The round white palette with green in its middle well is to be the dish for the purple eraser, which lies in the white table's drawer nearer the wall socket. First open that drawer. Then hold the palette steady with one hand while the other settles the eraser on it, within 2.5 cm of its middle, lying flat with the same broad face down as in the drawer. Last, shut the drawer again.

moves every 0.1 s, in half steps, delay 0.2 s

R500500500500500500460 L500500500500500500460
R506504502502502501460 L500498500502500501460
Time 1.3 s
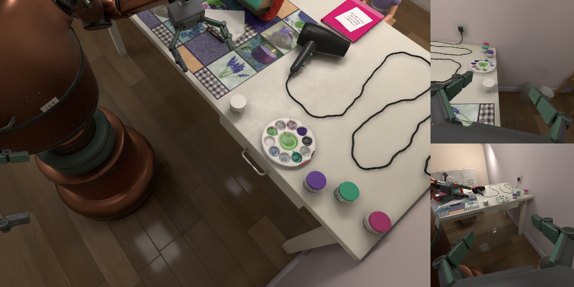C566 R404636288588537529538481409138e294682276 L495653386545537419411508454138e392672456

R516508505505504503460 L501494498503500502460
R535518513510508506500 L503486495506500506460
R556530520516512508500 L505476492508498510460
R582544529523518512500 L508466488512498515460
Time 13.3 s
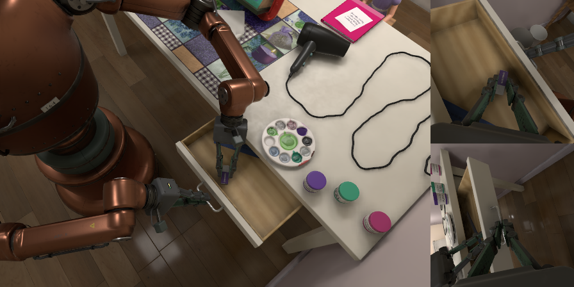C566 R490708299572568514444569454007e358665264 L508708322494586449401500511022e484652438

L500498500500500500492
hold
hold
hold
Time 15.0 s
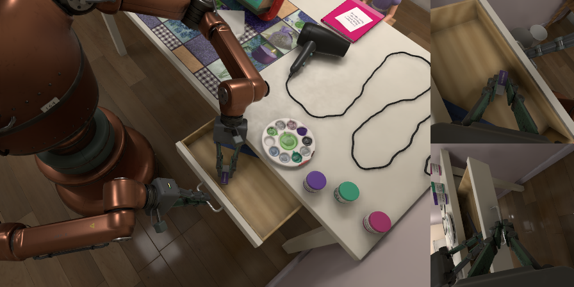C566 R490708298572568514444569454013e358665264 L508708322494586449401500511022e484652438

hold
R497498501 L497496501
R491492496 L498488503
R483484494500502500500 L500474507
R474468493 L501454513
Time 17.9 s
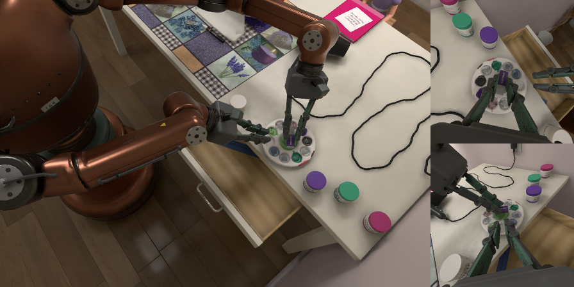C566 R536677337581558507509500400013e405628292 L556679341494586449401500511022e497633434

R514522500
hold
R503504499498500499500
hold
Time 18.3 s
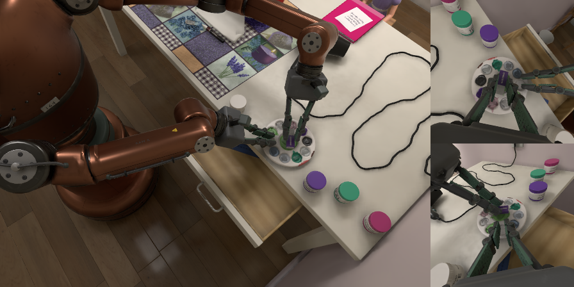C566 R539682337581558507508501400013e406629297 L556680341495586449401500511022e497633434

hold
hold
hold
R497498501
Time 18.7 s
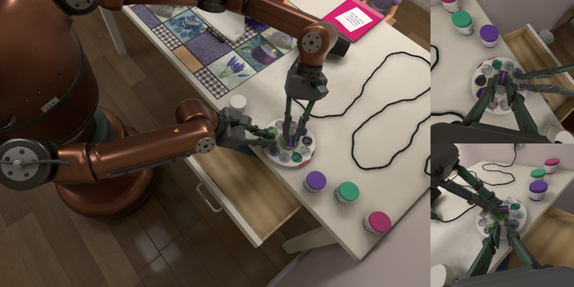C566 R539682337581558507508500400013e407629297 L556679341494586449401500511022e497633434

hold
hold
R498498499
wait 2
R499500502
R498506503
R497512505
R498514503
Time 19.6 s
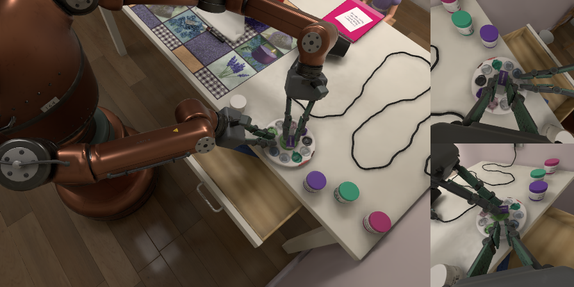C566 R539682337581558507508500400013e407629297 L556679341494586449401500511022e497633434

R497510501501498498500
R497508501
L500498500
R498506499
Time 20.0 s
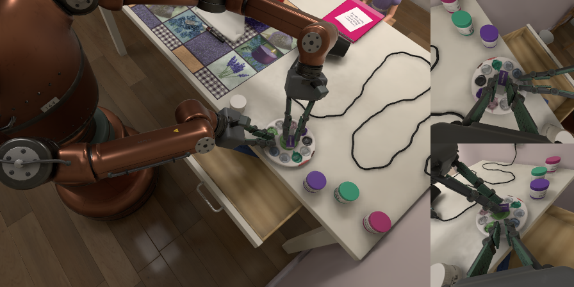C566 R539684338582557507509500400013e406630298 L556679341495586449401500511022e497633434

R498506499501500503500
hold
hold
hold
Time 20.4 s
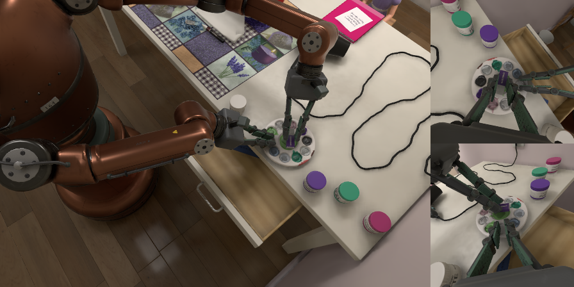C566 R539684338582557508509500400013e406630298 L556679341495586449401500511022e497633434

L500500500
L498504499
R500504500 L497508501
L497512501
L497514501
L499514502
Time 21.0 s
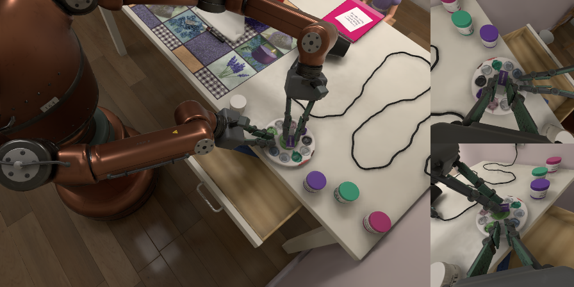C566 R539684338582557508509500400013e406630298 L556680341495586449401501511022e496633434

L500512500
L500512500
L500512500
L500512500
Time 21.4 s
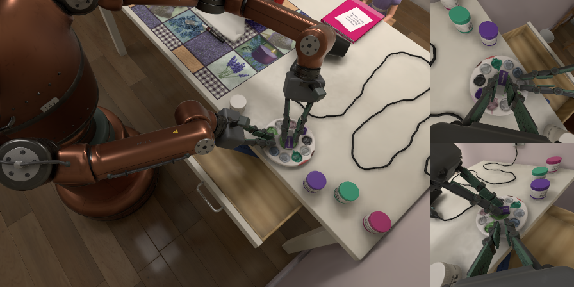C566 R539684338582557508509500400013e406630298 L556682342494586449401500511022e496634434

L500512500
L498514499
L500500500500500500513
hold
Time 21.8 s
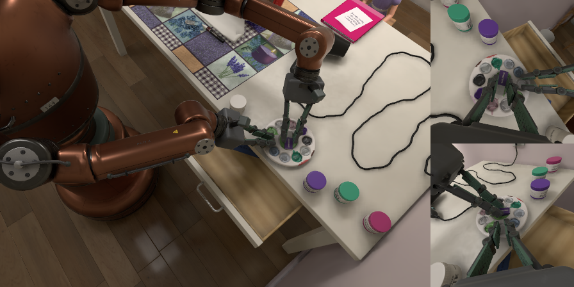C566 R539684338582557508509500400013e406630298 L556684342494586449401500511022e496635434

hold
hold
hold
hold
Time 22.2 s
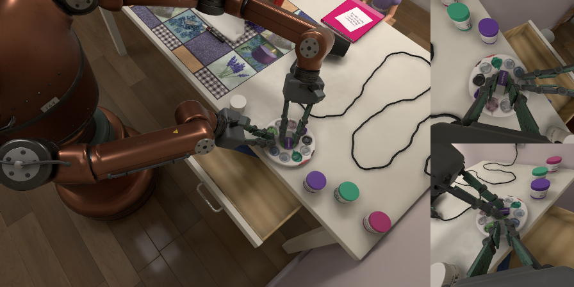C566 R539684338582557508509500400013e406630298 L556684342494586449401500512035e496635434

L500490500
L499478502
R497496498 L500456504
R492484497 L499436509
R488460497 L495414511
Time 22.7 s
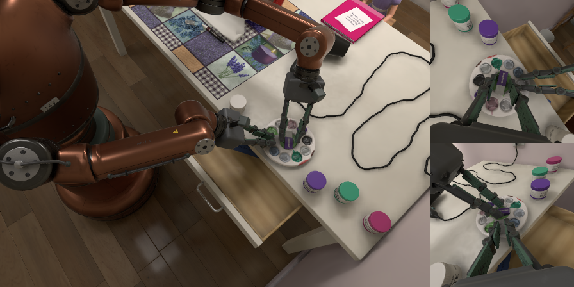C566 R539684338582557508509500400013e406630298 L556682342494586448401500511035e496633434

R483434496 L489402514500500500540
R475418494 L472394518500500500540
R466418486 L456400524500500500540e492456538
R451438473499500497500 L441410526500500500540
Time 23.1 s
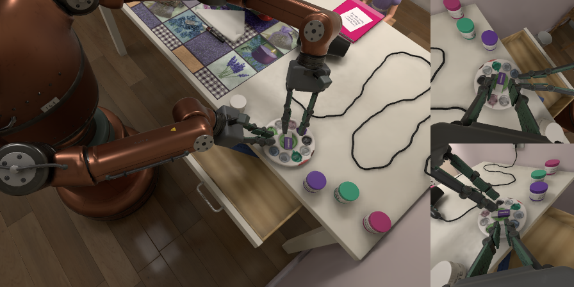C566 R537677338582557508509500400013e406627292 L555668344495585448401501511035e497626438

R434466455500498496500 L434424524502502501540
R414504433502498494500 L442442520502502501540
R401534417502496494500 L455460514502502501540
R391556407503496492500 L475478510499500502540
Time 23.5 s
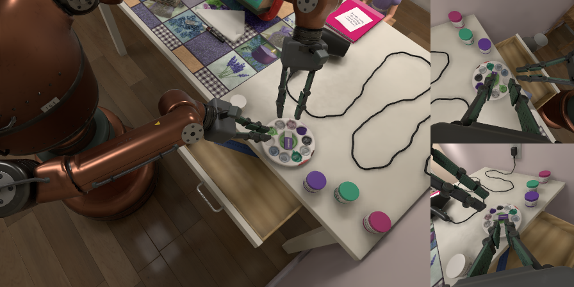C566 R529668333582556508509500400013e400627277 L547654348495586449401501511040e494620445

R386566403501496491500 L488488504499500502540
R385568402501496491500e373560397 L494496501499500502540
R385568402501496491500e367550407 L498498499500500500540
R383570401501496491500e363542417 L498498499500500500540
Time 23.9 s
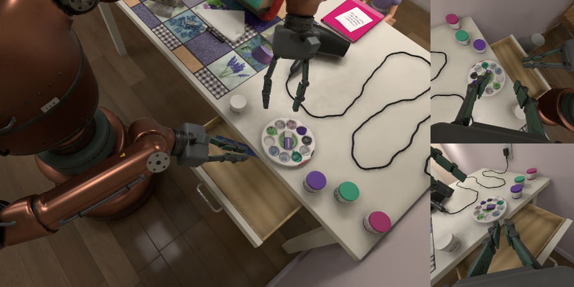C566 R512676318585552510511500401013e381638259 L542650349495585448401501511075e493619448

R385570402503496492500 L500500500500500500540
R392572409503496492500 L500500500500500500540
R404574417502496494500 L500500500500500500532
R426578438500496496500e403542481
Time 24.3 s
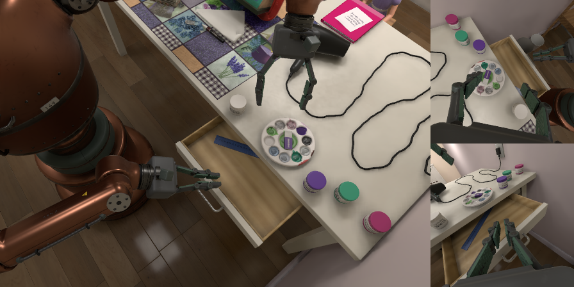C566 R493687302587547512513500401013e359645247 L542650349494585448401500511110e493619447

R449582458500496496500e426554505
R479578484e460564529
R508566505e489564543
R535544530e520558553
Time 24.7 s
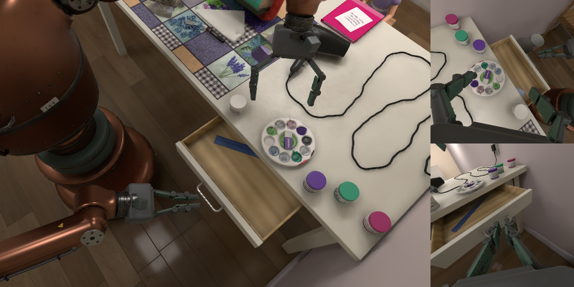C566 R481700292588545514515500401013e345653246 L542650349494585448401500511138e493619447

R555526545e546546558
R571512560e567532562
R584504568e584520566
R597502579e597514574
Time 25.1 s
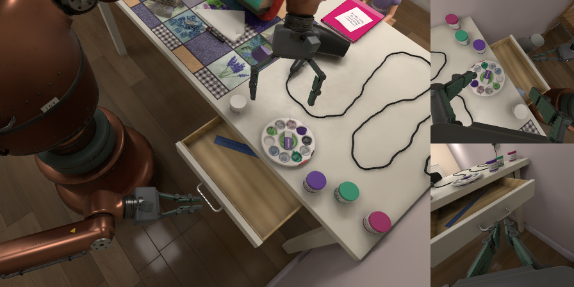C566 R487707297589544515516501401013e350660254 L542650349494585448401500511138e493619447

R605502584e605506581
R604502586e606498587 L500500500
R604502586e607488592
R604502586e605480596
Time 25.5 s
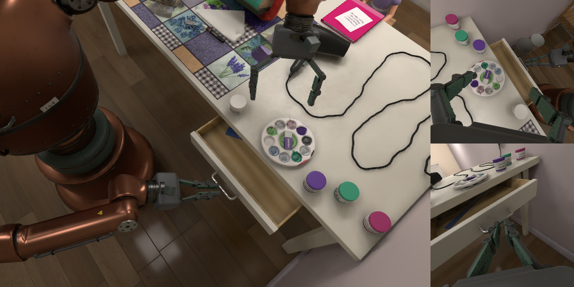C566 R502707309589544515516501401013e367661266 L542650349495585448401500511138e493619447

R601502584e603470599
R592502575e594464594
R578502564e583460586
R561502549e565462573 L500500500
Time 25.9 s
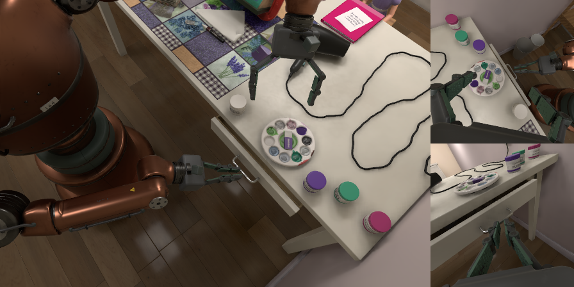C566 R519707322589544515516501401013e384657281 L542650349495585448401501511138e493619447

R547502537e552466560
R535502527e539472546
R528502520e530478538
R520502513e522482528
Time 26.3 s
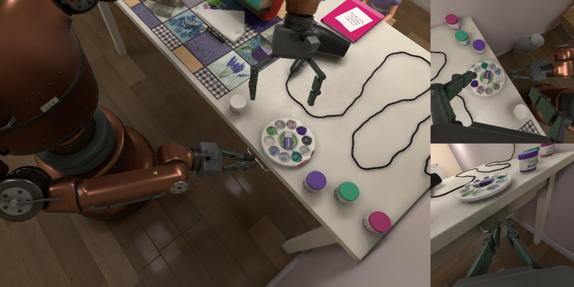C566 R529707331589544514516501401013e393651291 L542650349495585448401501511138e493619447

R513502509e516486520
Re510490514
hold
hold
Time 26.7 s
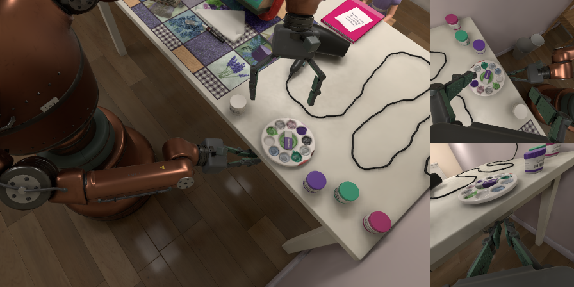C566 R531707333588544515516501401013e395649294 L542650349495585448401501511138e493619447

hold
hold
hold
hold
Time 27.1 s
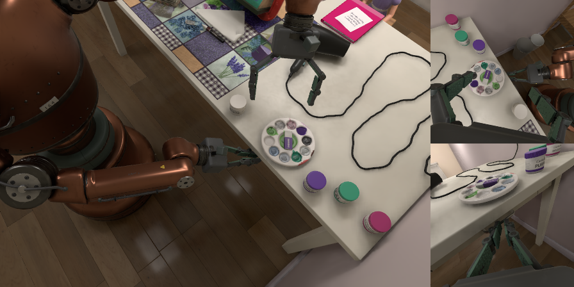C566 R531707333588544515516501401013e395649294 L542650349495585448401500511138e493619447

L503502499
hold
hold
hold
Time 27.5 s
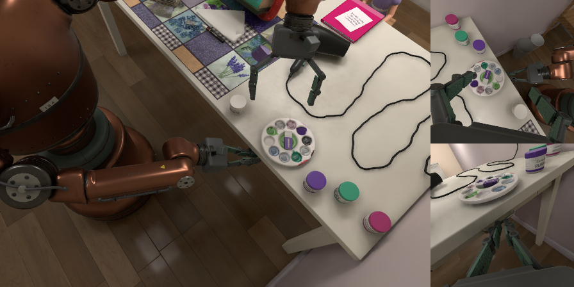C566 R531707333588544515516501401012e395649294 L542650349495585448401500511138e493619447

L502502501
R511502502
R514502504
R517500506
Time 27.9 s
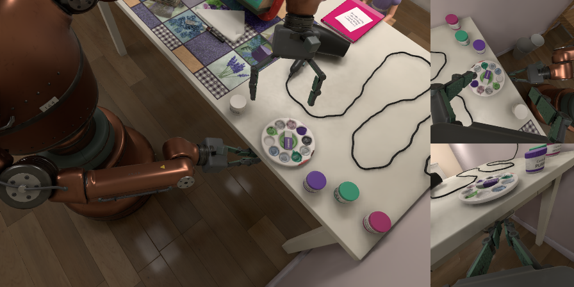C566 R531707333588544515516501401012e395649294 L542650349495585448401500511138e493619447

R519500507
R517502506
R515500507
R501500498
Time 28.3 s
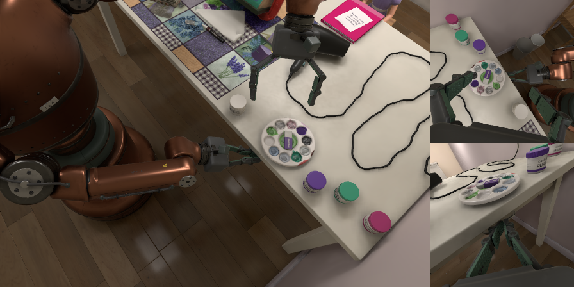C566 R533707334588545514516500401011e398647297 L542650350495585448401500511138e493619447

R498500499
hold
hold
hold
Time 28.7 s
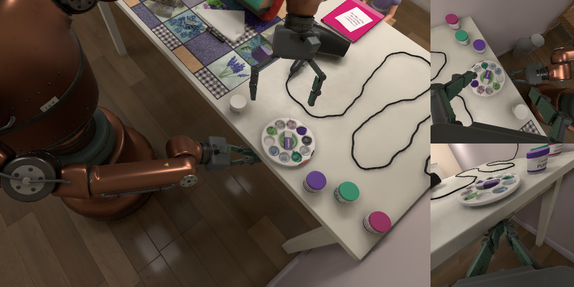C566 R533707334588544514516500401010e397647297 L543650350494585448401500511138e493619447

hold
R495500497
R489500491500500500540
R477496480500500500540
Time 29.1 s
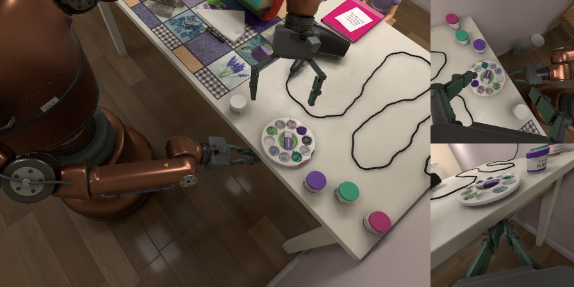C566 R533707334589544514516500401011e397648297 L543650350494585448401500511138e493619447

R465492470500500500540
R449484460500500500540
R439478451500500500540
R432468447500500500540
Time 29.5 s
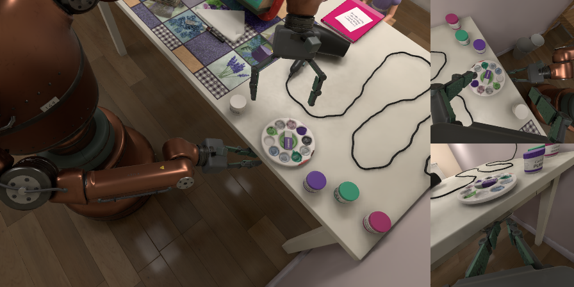C566 R529707331588544514515500401032e391653290 L543650350494585448401500511138e493619447

R431462444500500500540e431526418
R437462450500500500540e439514425
R446466458500500500540e448506436
R458474469500500500540
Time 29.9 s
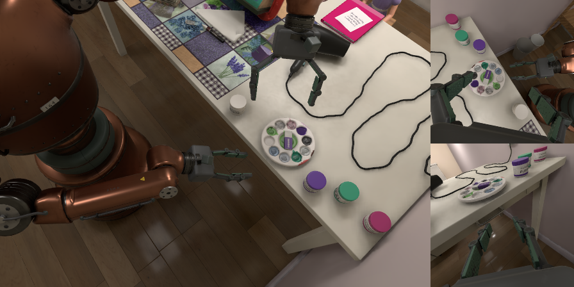C566 R517701321588545513515500401072e379658277 L543650349494585448401500511138e493619447

R472480477500500500540
R484490488500500500540
R493494493501500498539
hold
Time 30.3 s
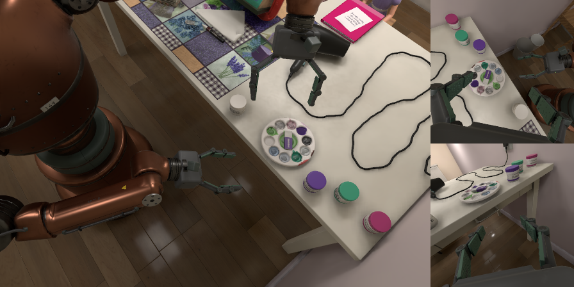C566 R512698317588545513515500401108e374659271 L543650349494585448401500511138e493619447

hold
hold
hold
hold
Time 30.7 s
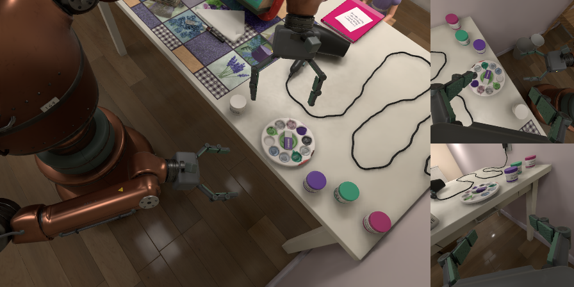C566 R511697317589544514515500401138e374659270 L543650349494585448401500511138e493619447

hold
hold
hold
hold
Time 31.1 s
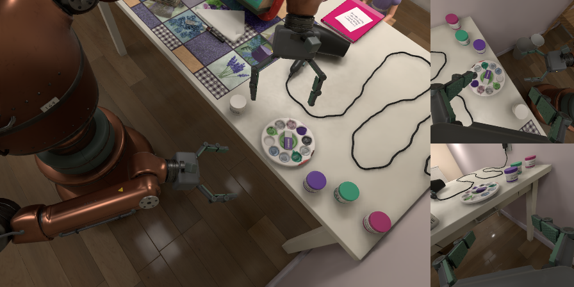C566 R511697317589544514515500401138e374659270 L543650349494585448401500511138e493619447

hold
hold
hold
hold
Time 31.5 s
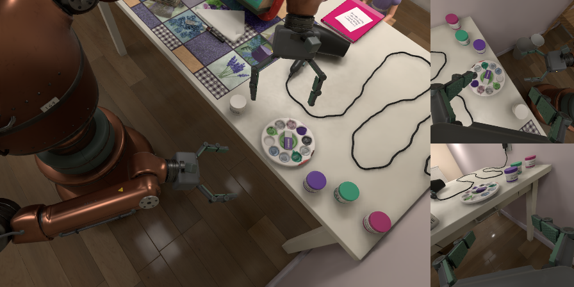C566 R511697317589544514515500401138e374659271 L543650349494585448401500511138e493619447

done
